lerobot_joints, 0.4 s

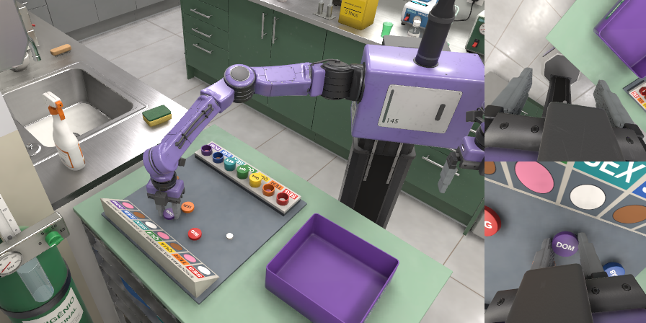R joints 104 79 57 58 -51 -91 6, 438 -681 917, 0 0 -100, -5 -100 0, 38. L joints 155 2 37 82 12 -95 65, 487 44 1206, 0 0 -100, 0 -100 0, 94. Torso joints 781. Base. Camera 1191 -340 1845, -73 -12 -67, -17 98 1
{"right_j1.pos": 104.5, "right_j2.pos": 79.0, "right_j3.pos": 57.1, "right_j4.pos": 58.1, "right_j5.pos": -50.8, "right_j6.pos": -90.7, "right_j7.pos": 6.2, "right_grip.pos": 40, "left_j1.pos": 155.0, "left_j2.pos": 1.8, "left_j3.pos": 36.7, "left_j4.pos": 81.7, "left_j5.pos": 12.2, "left_j6.pos": -94.6, "left_j7.pos": 65.2, "left_grip.pos": 100, "t1.pos": 781.3, "forward.pos": 0.0, "left.pos": 0.0, "turn_left.pos": 0.0}

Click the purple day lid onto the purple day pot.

{"right_j1.pos": 106.3, "right_j2.pos": 79.6, "right_j3.pos": 57.6, "right_j4.pos": 58.9, "right_j5.pos": -51.1, "right_j6.pos": -93.1, "right_j7.pos": 7.7, "right_grip.pos": 31, "left_j1.pos": 155.0, "left_j2.pos": 1.8, "left_j3.pos": 36.7, "left_j4.pos": 81.8, "left_j5.pos": 12.1, "left_j6.pos": -94.6, "left_j7.pos": 65.2, "left_grip.pos": 100, "t1.pos": 781.3, "forward.pos": 0.1, "left.pos": 0.0, "turn_left.pos": 0.0}
